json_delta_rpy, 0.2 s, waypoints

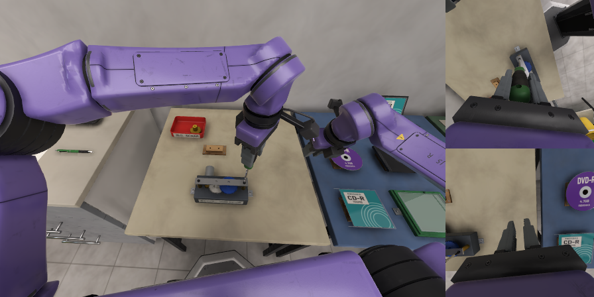R 398 -334 152, 30 -3 -95, -9 -100 0, 20. L 351 -118 239, 0 -1 -100, -69 73 -1, 33. Base. Head -8 52. Camera 124 -11 575, 61 -9 -79, -15 -99 0

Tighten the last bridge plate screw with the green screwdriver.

{"right": {"position": {"x": 0.2, "y": 0.0, "z": -0.3}}, "left": {"position": {"x": -0.7, "y": 0.9, "z": -2.1}, "rotation": {"roll": 0.0, "pitch": 0.0, "yaw": -19.0}, "grip": 0.01}}
